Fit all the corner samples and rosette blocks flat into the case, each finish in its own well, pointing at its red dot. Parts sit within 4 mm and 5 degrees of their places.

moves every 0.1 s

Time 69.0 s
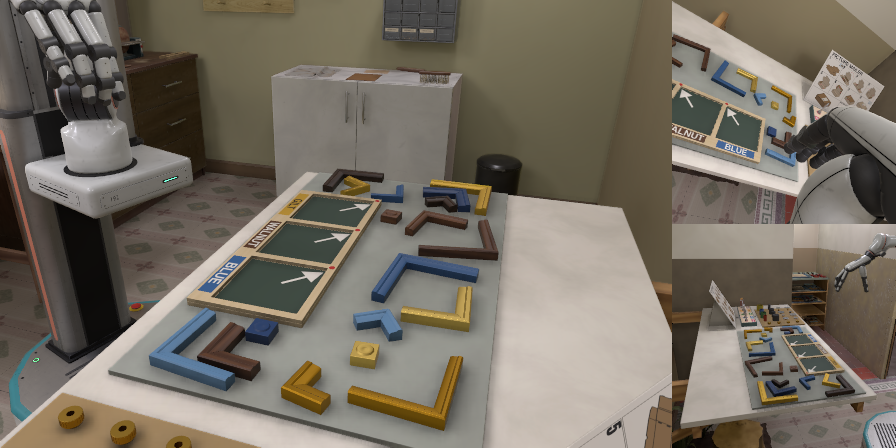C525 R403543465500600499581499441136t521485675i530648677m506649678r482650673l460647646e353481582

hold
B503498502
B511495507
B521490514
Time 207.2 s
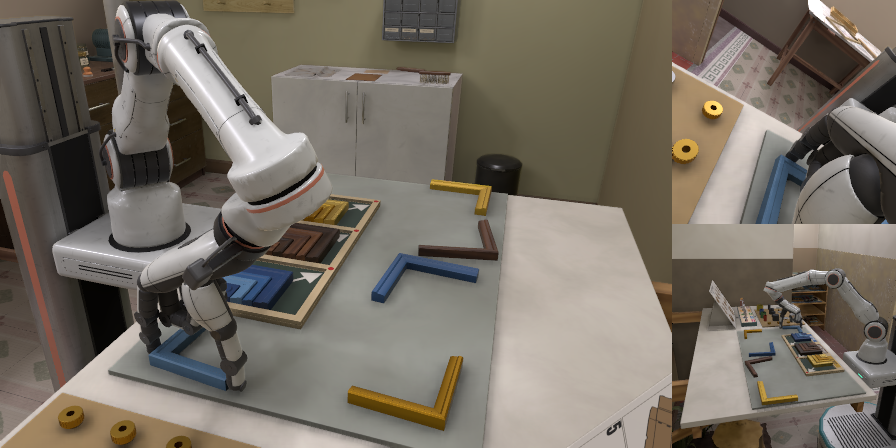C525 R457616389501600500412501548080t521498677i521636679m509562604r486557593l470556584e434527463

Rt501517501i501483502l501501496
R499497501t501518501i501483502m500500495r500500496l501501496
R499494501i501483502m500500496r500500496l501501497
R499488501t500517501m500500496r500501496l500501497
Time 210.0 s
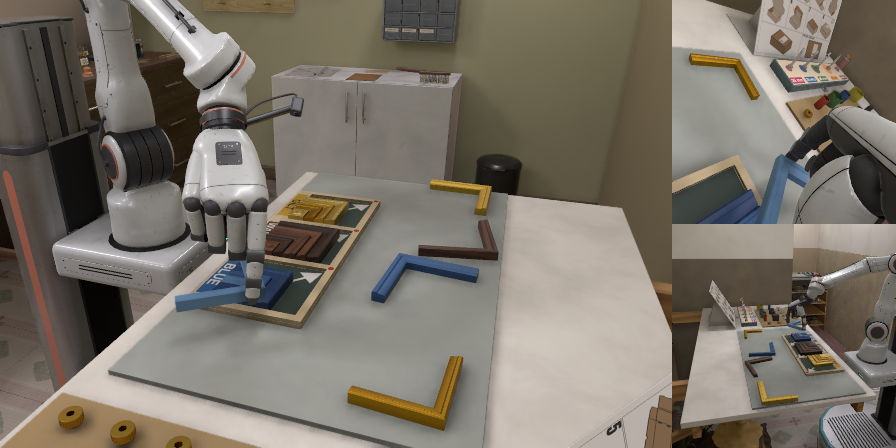C525 R471600424499600499527499404078t522500677i521635679m509564589r486561580l469559572e391502526

R507499522501475498500
R507499520501477499500
R506499520501477499500
R505499521502478499500
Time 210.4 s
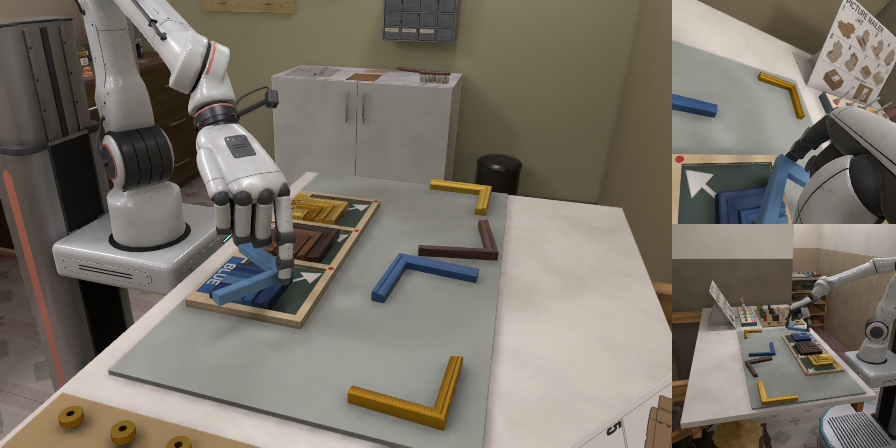C525 R474600433499600498561499421078t522500677i521635679m509564589r486561580l469559572e387503532

R505499521502479499500
R505500522502477499500
R504501523502477498500
R504503521501480498500
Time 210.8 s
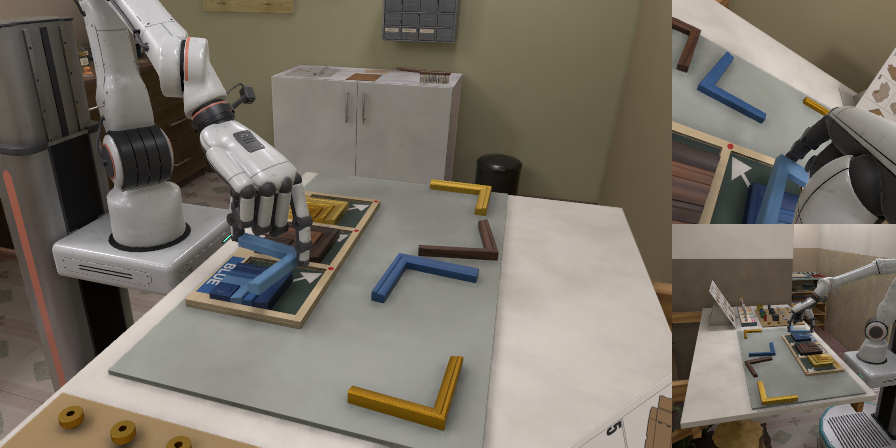C525 R476600442499600498582500442078t522500677i521635679m509564589r486561580l469559572e386504535

R503507516501484499500
R501511510502489499500
R500513505
R500510501
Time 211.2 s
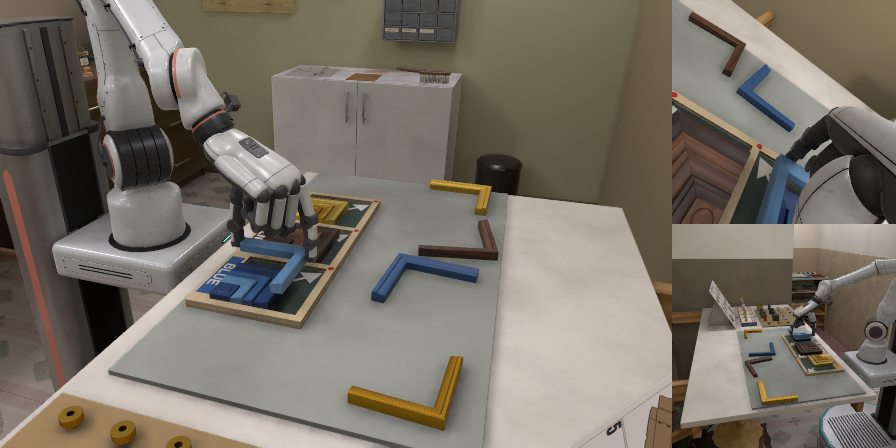C525 R477605448501600499592499461078t522500677i521635679m509564589r486561580l469559572e387504535

R500505500
R500502500
R500501500
hold
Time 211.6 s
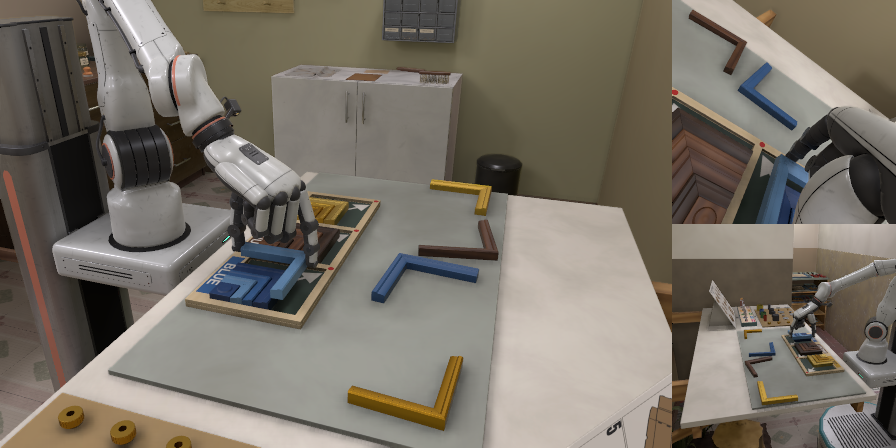C525 R477607448501600499592499461078t522500677i521635679m509564589r486561580l469559572e388504534

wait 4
R500500499
hold
hold
hold
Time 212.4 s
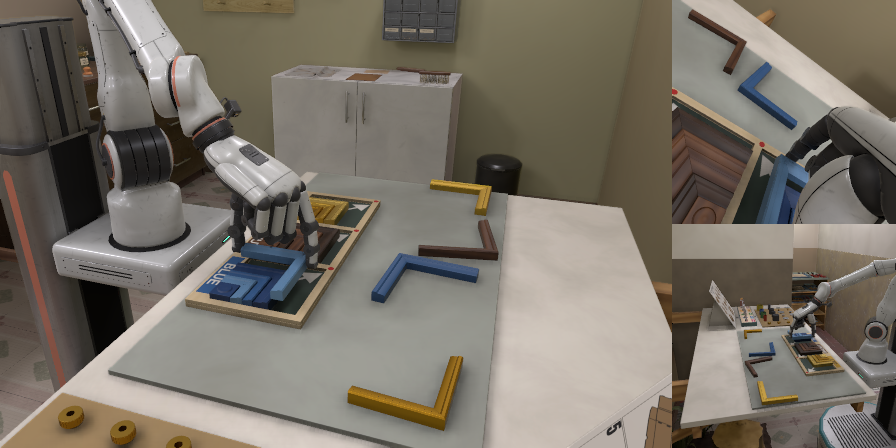C525 R477607448501600500592499461078t522500677i521635679m509564589r486561580l469559572e388504534

R500504500499500501500
R500508501
R501511501499499501500
R500510500499499501500
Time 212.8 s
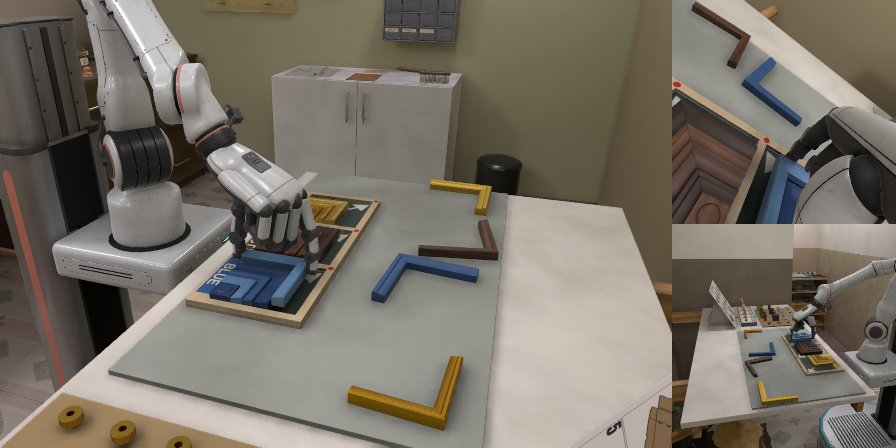C525 R477611448499600498592500462078t522500677i521635679m509564589r486561580l469559572e389503532

R500507499499500501500
R500504500
R499502500
R498501499t500513501i501486501
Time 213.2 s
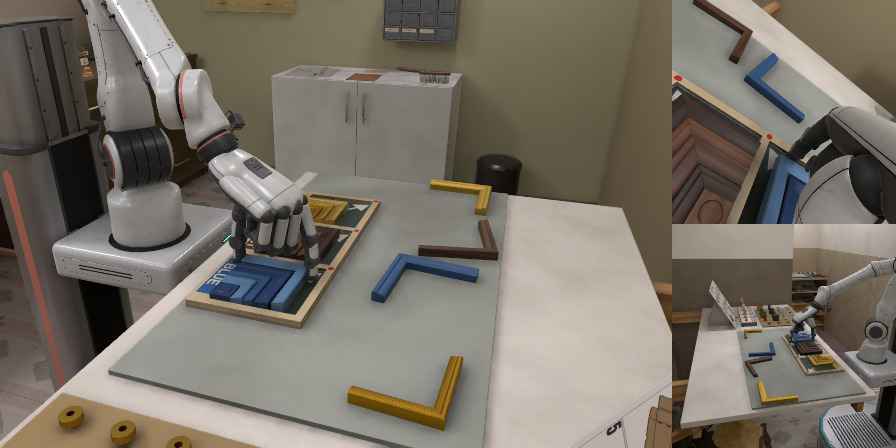C525 R477612447499600498592500461078t522500677i521635679m509564589r486561580l469559572e389503531

R497500498500500501500t500504501i500495501
R497500498t500499500i500501500
Rt500499500i500502500
R500500500501500501500t500498500i500501500
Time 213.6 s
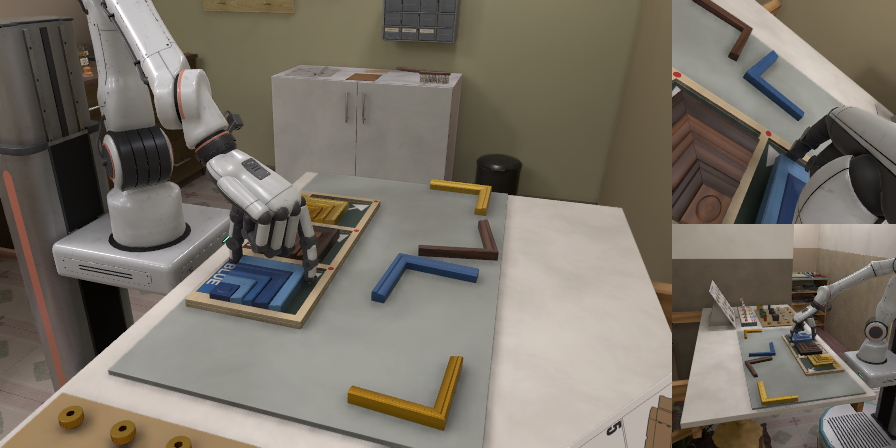C525 R476612447498600498592501461081t522498677i522637679m509564589r486561580l469559572e389503531

Ri500501500
hold
hold
Rt500497500i500501500m500498506r500500504l500499502
Rm500497510r500497508l501497507
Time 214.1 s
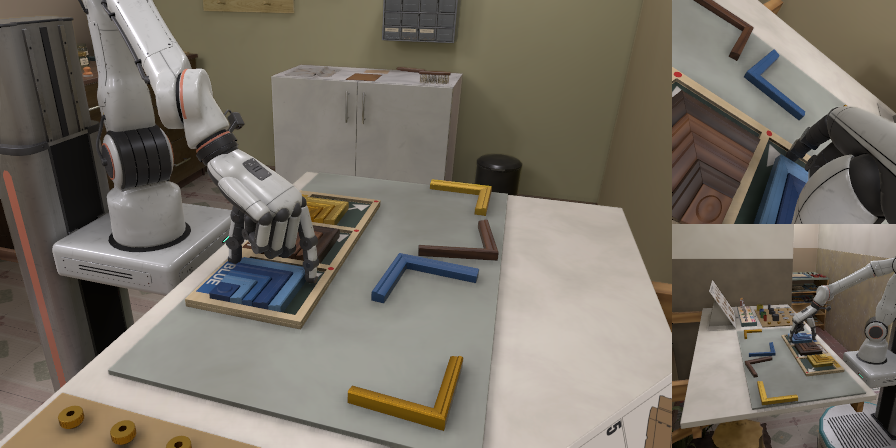C525 R476613447497600499592502461085t521495677i522639678m509562593r486561582l469559574e390503530

R500498500i500501500m500498511r500498505l500498505
R500494500t500499500i500501500m500500509r500497508l501497505
R499486500m500501506r500498506l501498504
R500479499r500498505l501498504
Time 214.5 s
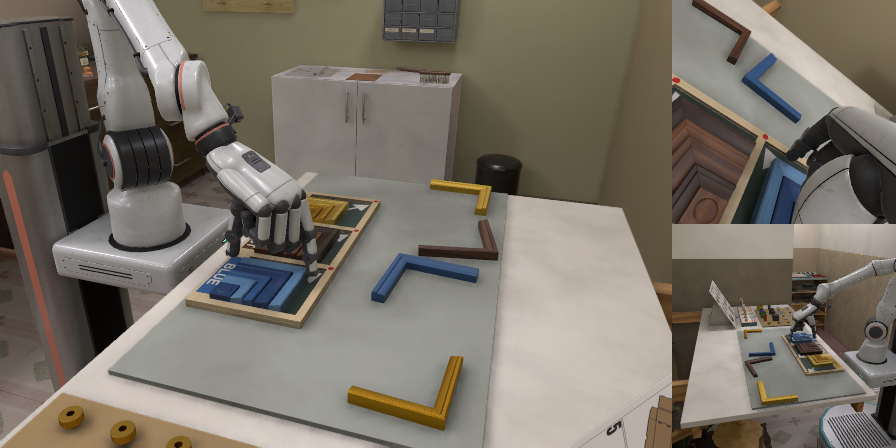C525 R476608447497600499592502461087t521493677i522640678m509562604r486557591l470555581e389503532

R501476497r500500503l501500503
R504475492m500500501
R511481482500499500500l501501502
R518489471l500501502
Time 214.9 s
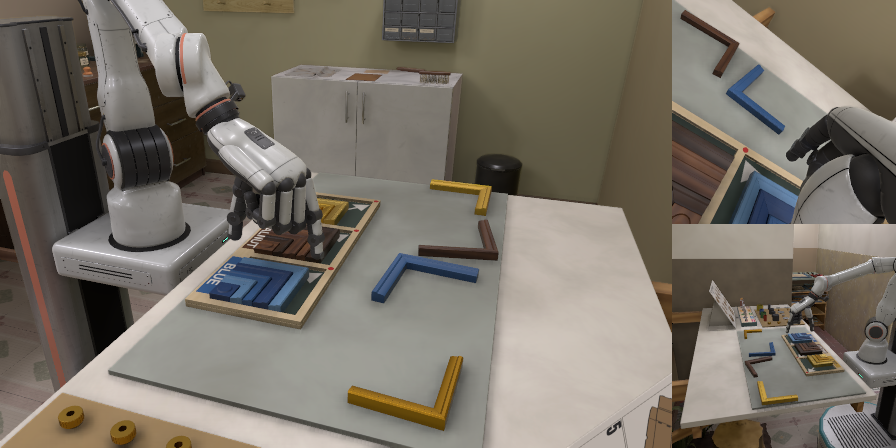C525 R479599441497600498593502462087t521493677i522640678m509562605r486557593l470555584e390503531

R524496459501499499500
R528499452500498499500
R531501448500498499500
R531500448499498498500
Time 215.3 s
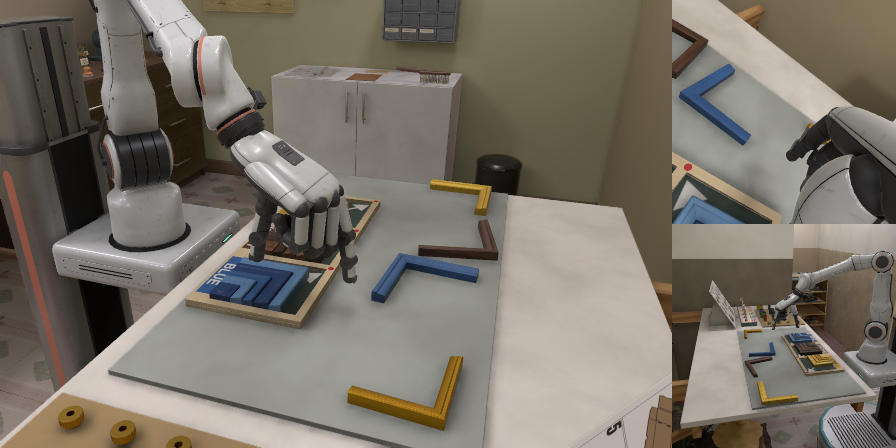C525 R492598420497600500594502465087t521493677i522640678m509562605r486557594l470556585e404501511

R531500448499498498500
R531500448499498498500
R531503448499498498500
R531506448499498497500
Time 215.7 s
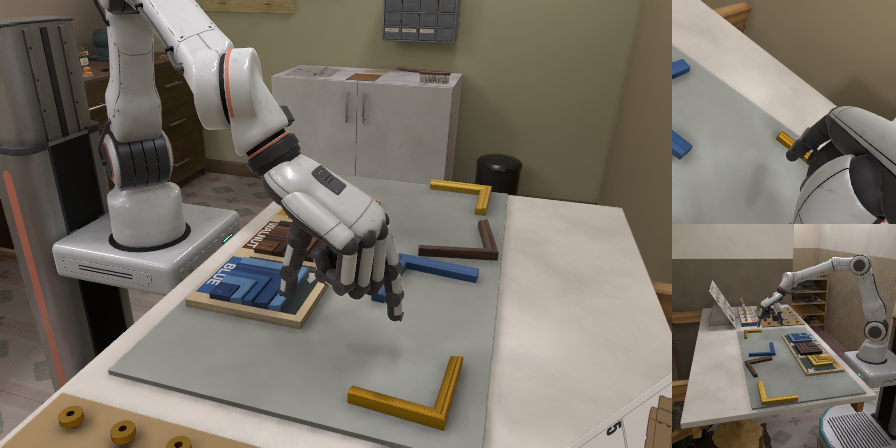C525 R504599400498600500595502468087t521493677i522640678m509562605r486557594l470556585e418507489

R531512448
R529515450498499498500
R526515457498498498500
R520512467
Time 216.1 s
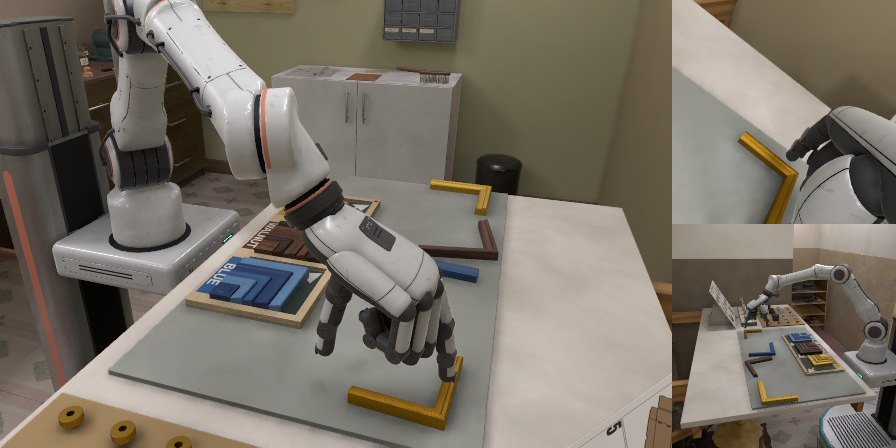C525 R518606377499600500596501471087t521493677i522640678m509562605r486557594l470556585e430520469

R512507479
R506502490499500498500
R502499497
hold
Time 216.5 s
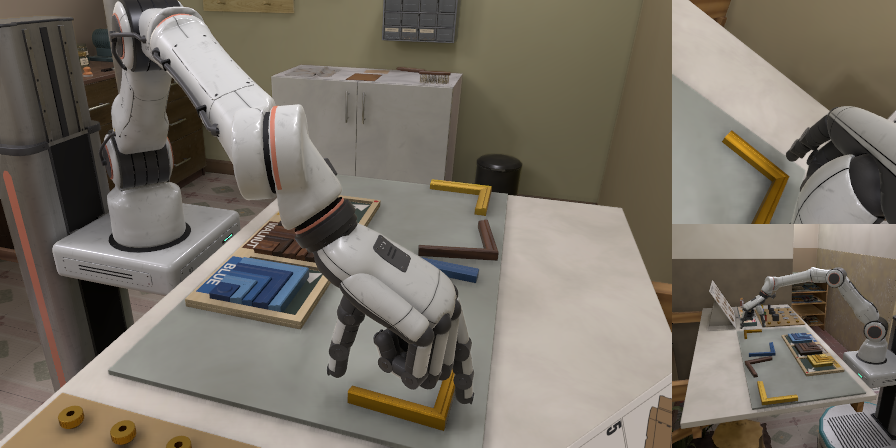C525 R520608373500600500596500471087t521493677i522640678m509562605r486557594l470556585e433526464

R500499501
hold
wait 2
R499498501
R499498502
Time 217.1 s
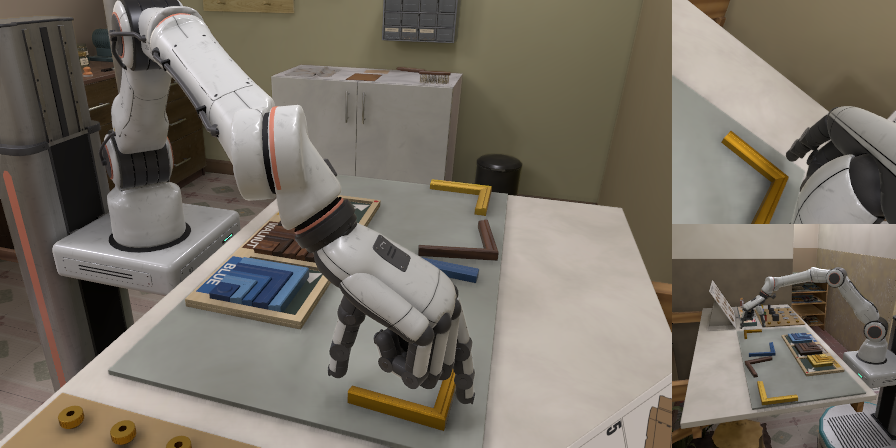C525 R521608373501600500596499471087t521493677i522640678m509562605r486557594l470556585e433525464

hold
hold
hold
R499503501
R499508501
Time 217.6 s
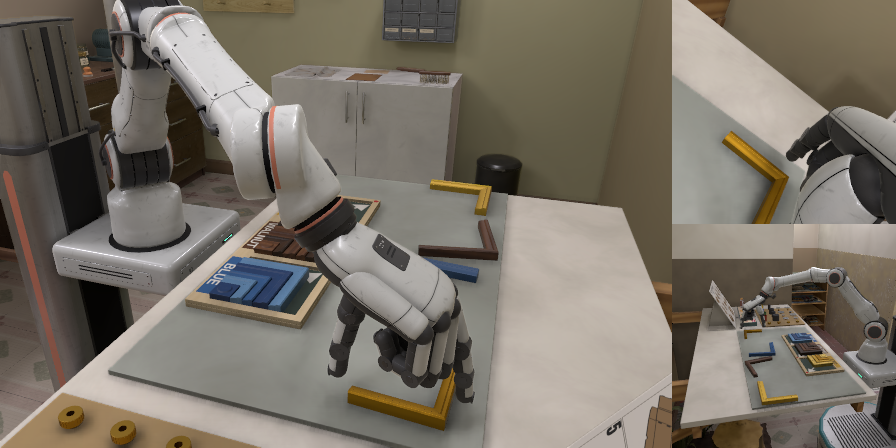C525 R521607373501600500596499471087t521493677i522640678m509562605r486557594l470556585e433525464

R499512502499500500500
R499512501
R499509501
R499506501t500501500i500499500
